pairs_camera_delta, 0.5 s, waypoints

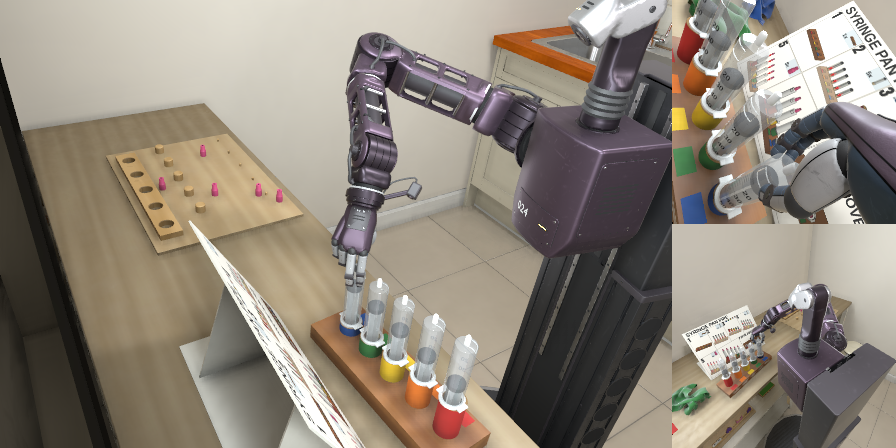R 37 85 948, -7 83 56, -28 52 -81, 25, tips 13 20 104, 20 57 105, 6 59 105, -9 36 47, -18 35 43. Base. Camera 765, 6 -82 -56

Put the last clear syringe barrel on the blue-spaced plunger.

position x=+0 y=-9 z=-5 grip=+10 thumb thumb_x=+0 thumb_y=-6 thumb_z=+0 index index_x=+0 index_y=+6 index_z=+0 middle middle_x=+0 middle_y=+6 middle_z=+0 ring ring_x=+0 ring_y=-1 ring_z=+0 little little_x=+1 little_y=-1 little_z=+1 | base forward=+0 left=+0 turn_left=+0.0
